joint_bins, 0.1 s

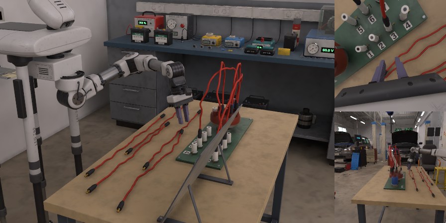R joints -70 106 81 104 78 82 -13, 752 110 924, 23 -6 -97, -41 -91 -4, 27. Torso joints 519. Base. Camera 1331 -1377 1566, -38 86 -35, 91 41 0

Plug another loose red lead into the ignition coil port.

124 128 129 123 126 136 147 63 128 128 128 128
